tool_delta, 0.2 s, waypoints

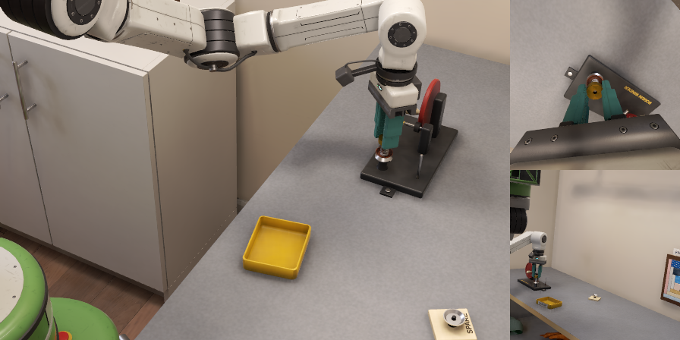R 242 827 1123, 0 100 0, -28 0 96, 25. Base. Camera 914, 1 63 78, 100 -1 0

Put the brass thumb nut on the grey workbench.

R500500496500500399475 B500500500
